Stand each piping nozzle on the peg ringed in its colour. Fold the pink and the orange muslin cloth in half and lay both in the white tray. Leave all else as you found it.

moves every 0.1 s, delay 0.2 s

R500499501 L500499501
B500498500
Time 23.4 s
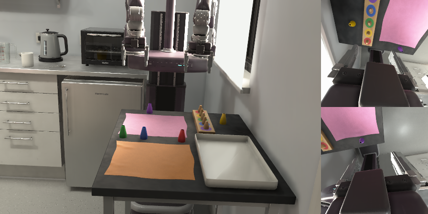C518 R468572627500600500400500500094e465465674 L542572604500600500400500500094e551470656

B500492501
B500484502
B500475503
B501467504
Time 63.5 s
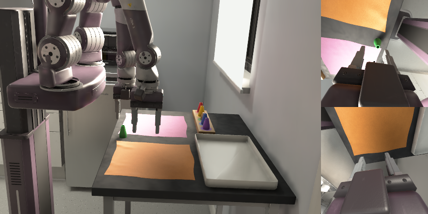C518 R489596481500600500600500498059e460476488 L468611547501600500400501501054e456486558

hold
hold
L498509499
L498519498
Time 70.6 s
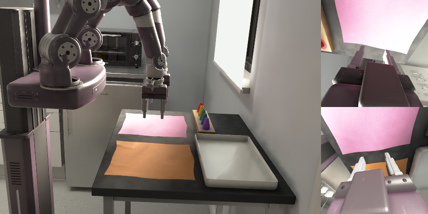C518 R495612555500600499600500500059e468494534 L498613612501600500400501501057e474490605

R499504499
hold
hold
hold
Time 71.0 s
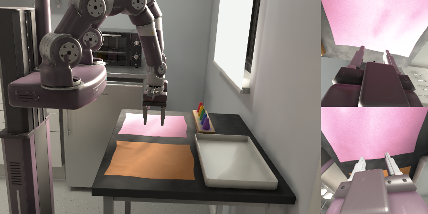C518 R495619557500600500600500500059e470500537 L497620613500600500400500501057e477495607

hold
L500499498
R500500498 L500499498
hold
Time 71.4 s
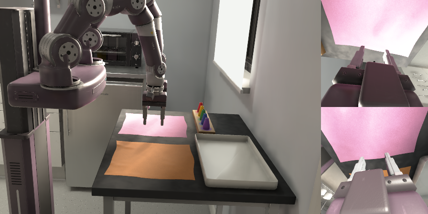C518 R495619557500600500600500500059e470500537 L497619613500600500400500501057e477495607

R499499499
hold
hold
R497509498500501500500 L499508499
R496518496 L499517499500500501500
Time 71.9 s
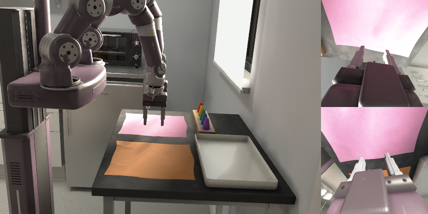C518 R495619557500600500600500500059e470500537 L497619613500600500400500501057e477495606

R497519497 L499519499
R498517498 L499516499
R498513498 L498512499
R499509499500501499500 L497509499
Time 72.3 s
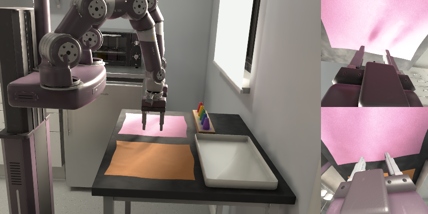C518 R495625556500600500600500499059e472505538 L497626613499600500400499501057e481500607

R499504499 L499504499
R499502499500500500497
hold
hold
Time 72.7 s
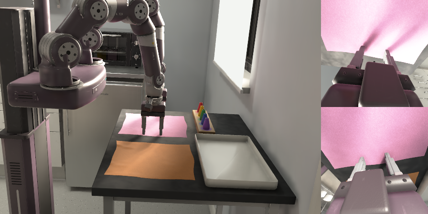C518 R494629556500600500600500498059e473508539 L497629613500600500400500501057e482504608

hold
hold
R500501499501500500496 L499502499500500500495
R500501499501500500490 L499501499500500500490
R499501499
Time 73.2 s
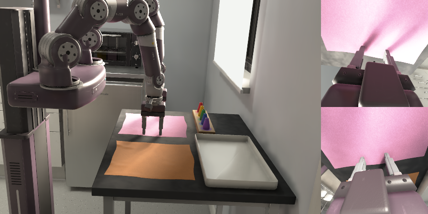C518 R494629556500600500600500499057e473508539 L497629613500600500400500501057e482504608

R499501499500500500495 L500501499500500500494
hold
R499501499500500500493 L499501499500500500494
hold
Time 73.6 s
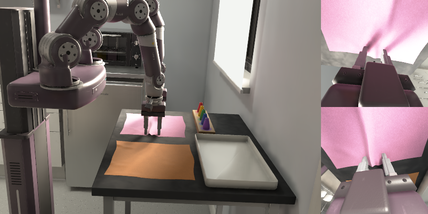C518 R495629556500600500600500499042e473508539 L497629612500600500400500501042e482504608

R499501499500500500494 L499501499500501500492
hold
R499501499500500500491 L499501499500500500493
hold
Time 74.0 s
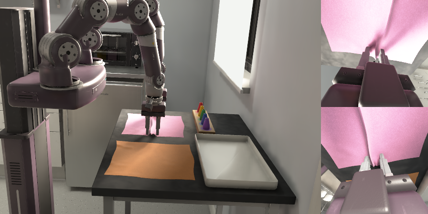C518 R495629556500600500600500499030e473508539 L497629612500600500400500502029e482504608

R499501499500500500493 L499501499500500500490
L499501499500500500490
R498501499500500500492 L499501499500500501493
R498500499500500500492 L499501499500500501493
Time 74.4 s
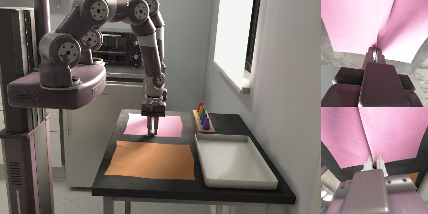C518 R495629556500600500600500499016e473508539 L497629612500600500400500502013e482504608

R498500499500501500495 L499500499
R499499499
R499499498500500500500 L499499499500500499495
R499498498
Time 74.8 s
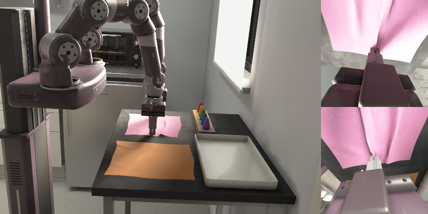C518 R495629556500600500600500498002e473508539 L497629612499600500400499501004e482504607

L499498500
hold
hold
hold
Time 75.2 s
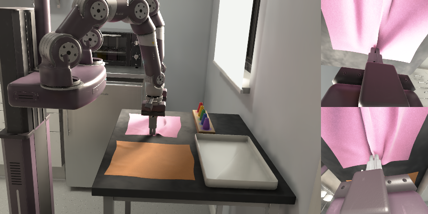C518 R495629556500600500600500498002e473507539 L497629612500600500400500501002e482503607

R499499499
R499494499 L499494499
R499486499 L499486499
R499476499 L499476499
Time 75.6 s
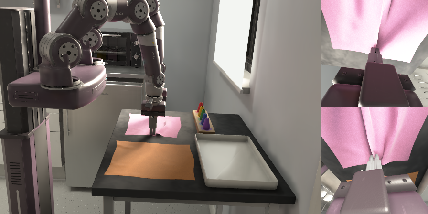C518 R495628556500600500600500498002e473507539 L497629612500600500400500501002e482503608

R498466499 L499465499
R498457499 L499456499
R499450499 L499451499
R500446499 L499447499499500501500
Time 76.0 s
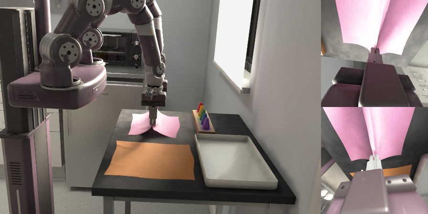C518 R494616556501600500600499498002e469499536 L497616612501600500400501501002e477494606

R499445499 L499445499
R502447496 L502447496
R508449491500500500500 L508449491500500500500
R518456483500500499500 L517456483500500499500
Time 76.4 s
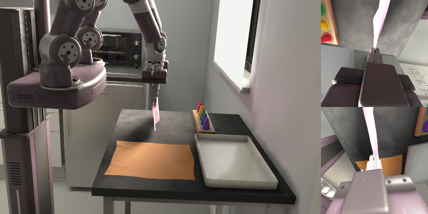C518 R495592556501600500600499498002e461483529 L497593612501600500400501501002e463478602

R528467474499500498500 L527466473500500498500
R536479467499499497500 L534479466499500497500
R541490463499499496500 L538491463499500496500
R541497462499500495500 L540497462499500495500
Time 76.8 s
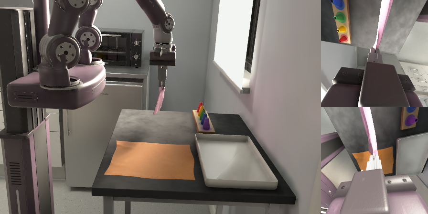C518 R504575547503600501600497499002e457475520 L506576604504600501400504501002e454470596

R541499462499500495500 L540498461499499495500
R540499462499500495500 L539498461499499494500
R540499462499500495500 L538499461499500494500
R541498461499500495500 L539499461499500495500
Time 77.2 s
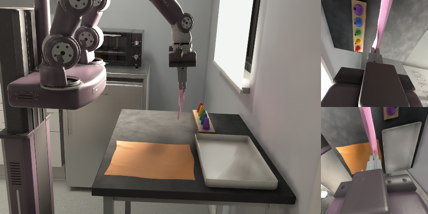C518 R522574531508600500600492499002e463476513 L524574588509600501400509500002e463473590

R541499462500499495500 L540499461499500494500
R541500462500500494500 L539499461499500494500
R541499462499500494500 L538499462499500494500
R540501463499500495500 L538501462499500494500
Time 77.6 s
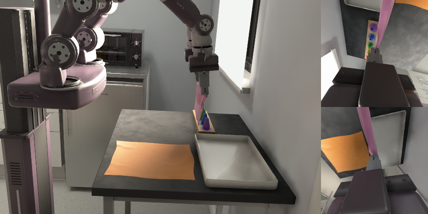C518 R541574515514599501599486500002e472481506 L542574572517599501401517500002e473480582

R539505464499500494500 L538506463499500493500
R537511465499500493500 L537512465499500491500
R535516467499500493500 L534516467499499490500
R533520469499500493500 L532519468499499489500
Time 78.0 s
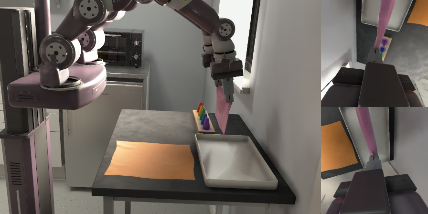C518 R559575499521598500598479500002e482489499 L560576556525597501403525500002e483491574

R533522470500499492500 L531523469499500489500
R531523471500499492500 L530523471500500489500
R529522473499500493500 L528522472500500489500
R525519477499500493500 L524519477499500490500
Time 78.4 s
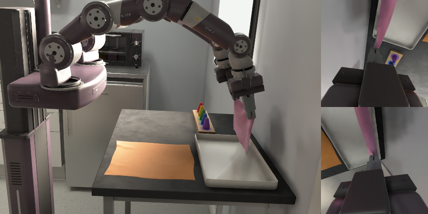C518 R574584486529596501596471501002e491502492 L575585542538592501408538499002e490506566

R519514482500500494500 L518514483499500492500
R511508490 L511508489
R504503496
hold
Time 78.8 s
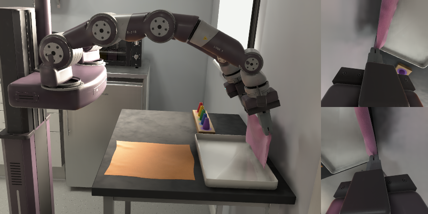C518 R584592477536593501593464501002e497516487 L585593533548587501413548499002e494522559

R498499501499500499500
L498500501500500499500
hold
R499498501
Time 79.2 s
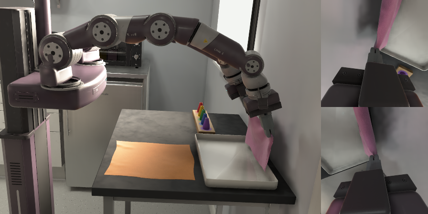C518 R585593476537593500593463501002e498518486 L586593533549587501413549499002e495526559

hold
L498499502
R498498502 L497499503
R498497503 L496498504
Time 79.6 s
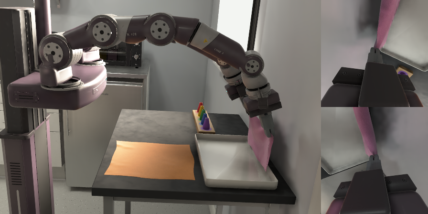C518 R585593476537593500593463501002e498518486 L586593532550587501413550499002e495526559

hold
hold
hold
hold
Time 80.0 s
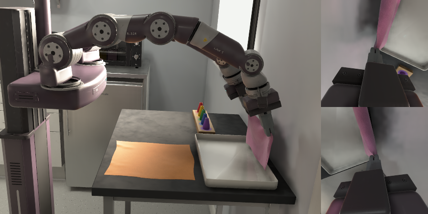C518 R585592477537593500593463501002e497517487 L585593533550587501413550499002e494524559

hold
R496512501500500501500 L496512501500500501500
R493525501500500502500 L493524501500500502500
R488530501500500502500 L488529501499500503500
R481528501 L481528501499500505500
R474522501 L473523502500500506500
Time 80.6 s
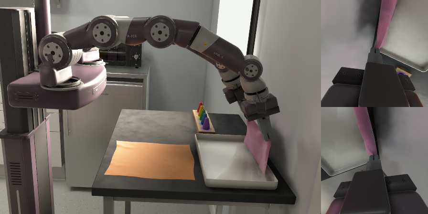C518 R583598477536593500593464501002e498520486 L584599533548588501412548499002e495527559

R469518501 L469518502500500506500
R467517501500500499500 L468517502500500505500
R470517501500500498500 L470517502500500503500
R472518501500500497500 L471518502
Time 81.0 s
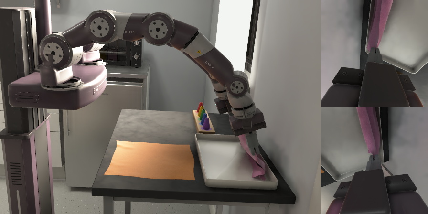C518 R573609477535594501594465501002e496517486 L574610533541591500409541499002e493525558

R473517501500500496500 L472518502500500500500
R473517501500500495500 L473517502501500498500
R474516500500500495500 L474516501500500496500
R478514500500500495500 L478514501500500496500
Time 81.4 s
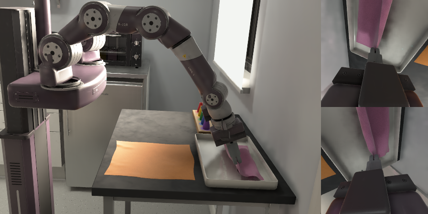C518 R561618477540592501592460501002e491513485 L561618533539592500408539499002e490521557

R482511501500500496500 L484510502
R489507501 L491505502500500499500
R496502501 L497501501
L499500501
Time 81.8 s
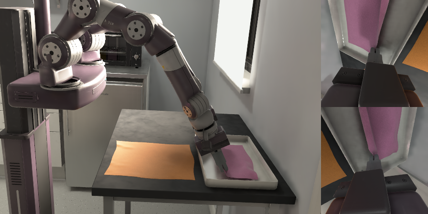C518 R552624476546589501589454501002e481519485 L552625533543590500410543499002e485522555

hold
R499499501499500499500
hold
hold
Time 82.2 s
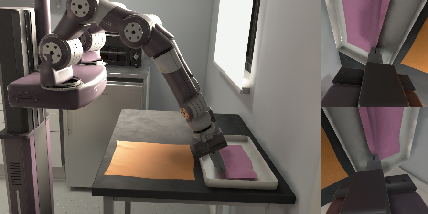C518 R551625476546589501589454501002e481520485 L552625533543590500410543499002e485522555

L500499501
hold
hold
hold
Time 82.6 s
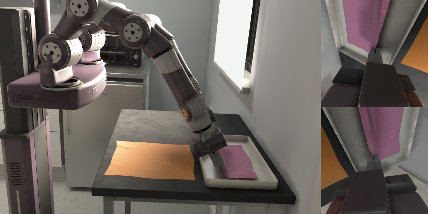C518 R551625476547588500588453501002e480520485 L552625533543590500410543499002e485522555

R498499501501500506518 L499499501500500503518
R498500501501500512500 L498499501500500508500
R496502502500500516500 L496502501500500513500
R492503502500500517500e522495499 L492504501500500516500
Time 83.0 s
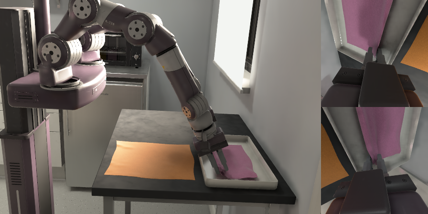C518 R551625476542591501591458501020e484518485 L552625533540591500409540499020e486522555

R487501500499500514500 L486502500500500514500
R484497499499500510500 L482499500500501510500
R487492500500500507500 L485493501500500507500
R491488501500500505500 L490488501500500505500
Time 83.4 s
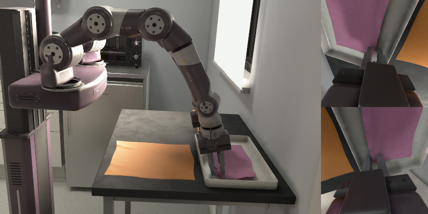C518 R547626476520598500598480501020e494514484 L548627532521598500402521499020e490522555

R496478501 L496478501500500503500
R498467501500500501503 L498468502500500502503
R492460501 L491459502
R482460501500500501509 L481459501500500501510
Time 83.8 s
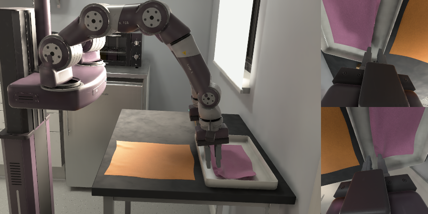C518 R544619476514599500599486501020e492510485 L545620532514599500401514499022e489518556

R466474501500500503500 L465474501500500503500
R452491500500501505509 L452492501500500504509
R446500500500501505500 L446500501500500505500
R445502500500500505510 L445502501501501505509
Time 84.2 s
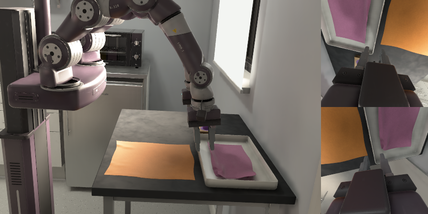C518 R533606476511599500599489501041e485496485 L533606532512599500401512499042e483503557

R445502500500500505500 L445502501501501505500
R445504501500501505506 L446503501500500505507
R451512501500501505500 L452512501500500505500
R460521500500500504500 L460522501500500504500
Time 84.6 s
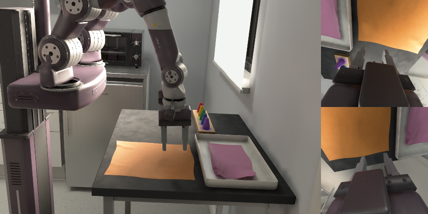C518 R509607475505600500600495500057e476489484 L510607531505600500400505500058e473495556

R477526500500500503500 L477526501500501503500
R491524501 L492524501
R497514501 L498514501500500501500
L498504501
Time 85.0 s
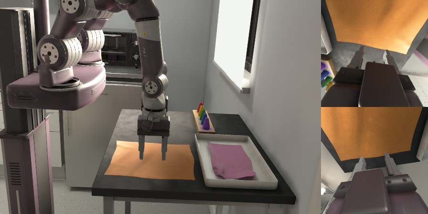C518 R495617475500600501600500499057e476492481 L496617531501600500400501501058e470497552

L497499502
hold
R499500501 L499501501
R498508499 L501509499
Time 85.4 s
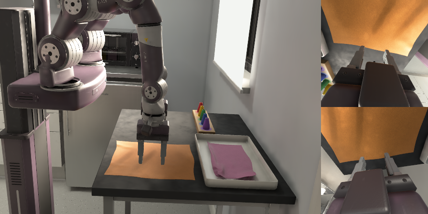C518 R495619475500600500600500499057e478494481 L496619531500600500400500500058e471499551

R495516497 L501516498500501500500
R495518497499501500500 L500518498
R497516499 L499516499
R497512501 L499512500
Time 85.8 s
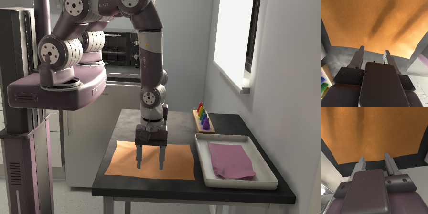C518 R494624474500600500600500499057e480498479 L496624530500600500400500501058e473503549

R498508501500500499500 L499509501
R499504501
hold
hold
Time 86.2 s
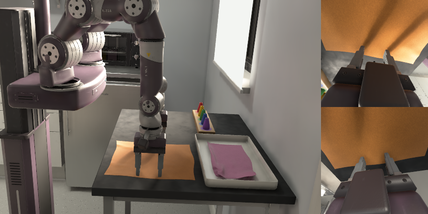C518 R493629474500600500600500498057e482503478 L496629530500600500400500501058e474508548

R499501500500500500495 L500501501500500500494
R499501500500500500490 L500501501500500500490
R500501501
R500501501500500499494 L499501501499500500493
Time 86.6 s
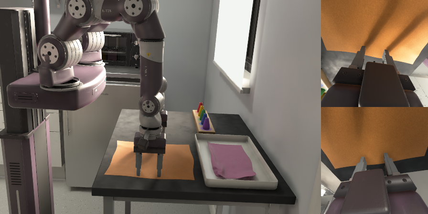C518 R493629474500600500600500498048e483503478 L496629530500600500400500501048e474508547

Re496503501
R499501501500500500494 L499501501500500500494
hold
R500501501500500499492 L499501501500501500493
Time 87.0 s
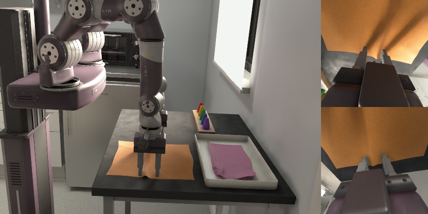C518 R493629474500600500600500498037e483503478 L496629530500600500400500501036e475508548

Re496503501 L499501501500500500500
R500501501500500500493 L499501501500499500492
L499501501500500500500
R501501501500500499492 L500501501500501500492
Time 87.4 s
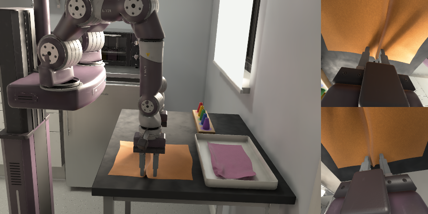C518 R493629474500600500600500498023e483503478 L496629530500600500400500501022e474508548

Re496502502
R500501501500499500493 L499501501500500500493
R500500501500500500493 L499500501500500500493
R501500501500501500495 L500500501499500500495
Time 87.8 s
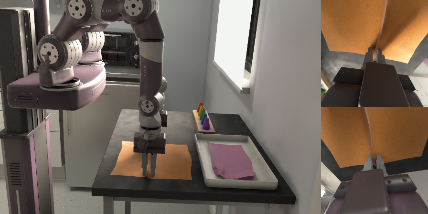C518 R493629474500600500600500498007e483503478 L496629530500600500400500502006e474508548

R501499500500500499500
R501499500500499499500 L500499501
R500498501 L500498501
L500498501
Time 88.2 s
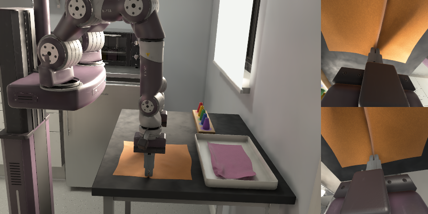C518 R493629474500600500600500498002e483503478 L496629530500600500400500501002e474508548

hold
hold
hold
hold
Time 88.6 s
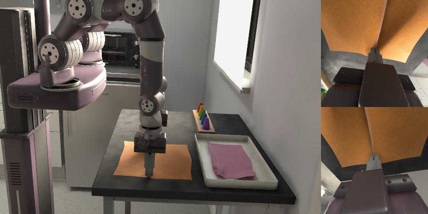C518 R493629474500600500600500499002e482503478 L497629530500600499400500502002e474508548

hold
R499500501 L499500500
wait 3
R499491501 L500491501
R499482501 L499481501
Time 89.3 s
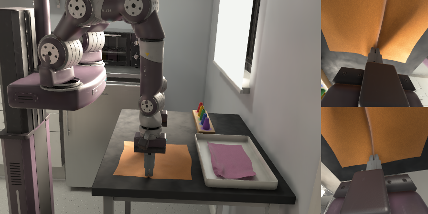C518 R493629474500600500600500499002e482503478 L496629530500600499400500502002e474508548

R499471501e483477506 L498472501e495477504
R499463501 L499464501
R499455501 L499456501
R499451501 L499451501
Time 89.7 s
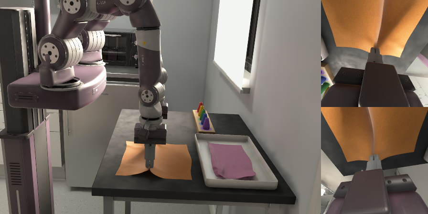C518 R493619474501600500600499499002e478496479 L497620530501600499400501502002e472501549

R503449501 L502449502
R508449501500500500500 L507450501501500500500
R520455502500500499500 L519456501501500498500
R532463502500500498500 L532463501500500496500
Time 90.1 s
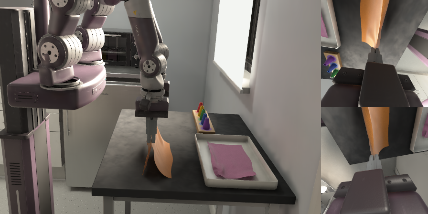C518 R494598474501600500600499499002e465480483 L497598530501600499400501502002e465486556

R543476501500500497500 L543477501500499495500
R551487501501499496500 L550487500500499494500
R553495502501499495500 L552495500500499493500
R554497502500500494500 L553498500500500492500
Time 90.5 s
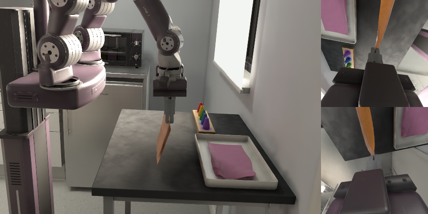C518 R509584474505600500600495499002e461475486 L512585531507600500400507501002e465481561

R552498502500500494500 L551499501500500491500
R551499503500499494500 L551499501499499491500
R550501503499499493500 L551501501499499490500
R550504502499500492500 L550504501500500489500
